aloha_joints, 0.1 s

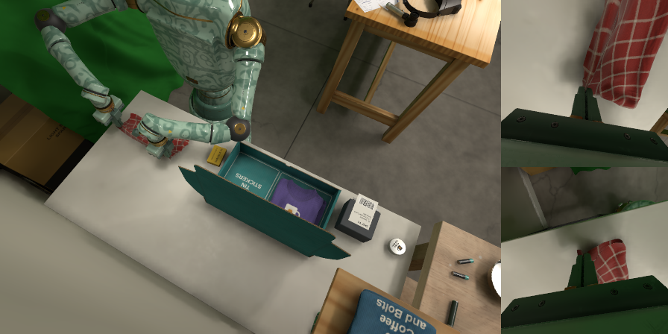R joints 99 37 -107 105 108 -87 6, 475 -164 827, 0 -1 -100, -100 2 0, 2. L joints 67 22 -63 95 106 -130 19, 496 94 829, -1 0 -100, -100 0 1, 2. Torso joints 265. Base. Camera 792 599 1864, -36 -17 -92, -46 89 2
[1.162, 0.378, -1.106, 1.657, 1.854, -2.275, 0.338, 0.02, 1.721, 0.650, -1.872, 1.840, 1.889, -1.514, 0.100, 0.02, 0.265, 0.000, 0.000, 0.000]

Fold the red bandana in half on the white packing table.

[1.237, 0.396, -1.132, 1.683, 1.958, -2.307, 0.399, 0.00, 1.777, 0.654, -1.857, 1.850, 1.973, -1.559, 0.104, 0.00, 0.265, 0.000, 0.000, 0.000]
